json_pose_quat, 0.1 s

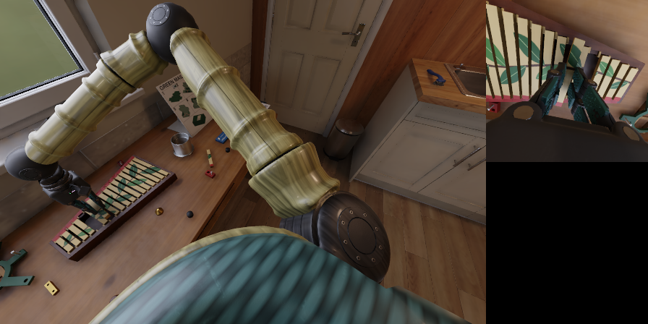R 686 109 824, -1 -1 -100, -21 98 -1, 16. Base. Head -46 49. Camera 105 -56 1394, 46 -47 -76, -72 -70 0
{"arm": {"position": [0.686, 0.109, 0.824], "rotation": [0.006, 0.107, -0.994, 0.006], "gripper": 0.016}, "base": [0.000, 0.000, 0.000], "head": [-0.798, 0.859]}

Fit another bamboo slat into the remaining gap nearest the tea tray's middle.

{"arm": {"position": [0.691, 0.112, 0.817], "rotation": [0.006, 0.151, -0.989, 0.006], "gripper": 0.010}}
